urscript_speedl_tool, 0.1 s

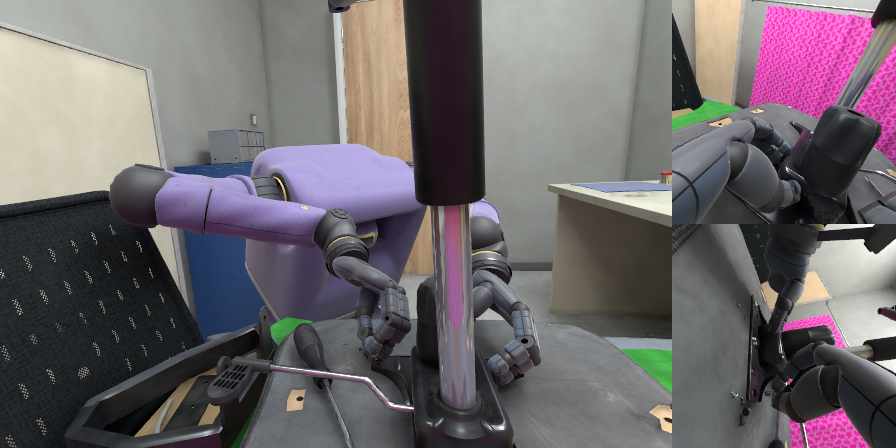R 31 232 383, -22 73 -65, 69 -35 -63, 0, tips 17 35 105, 26 50 106, 7 50 106. L 143 233 354, -68 56 -47, -58 0 82, 35, tips 16 -22 105, 26 -73 106, 7 -73 106. Camera 1001, -1 21 98, 100 6 0

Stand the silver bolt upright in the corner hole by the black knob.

speedl(in_tool([0.004, -0.009, -0.009, -0.25, -0.37, 0.01]), a=5) # right
rq_move(255) # right
set_thumb([0.000, 0.000, 0.000]) # right
set_index([0.000, 0.000, 0.000]) # right
set_middle([0.000, 0.000, 0.000]) # right
speedl(in_tool([0.000, 0.000, 0.000, 0.00, 0.00, 0.00]), a=5) # left
rq_move(191) # left
set_thumb([0.000, 0.000, 0.000]) # left
set_index([0.000, 0.000, 0.000]) # left
set_middle([0.000, 0.000, 0.000]) # left
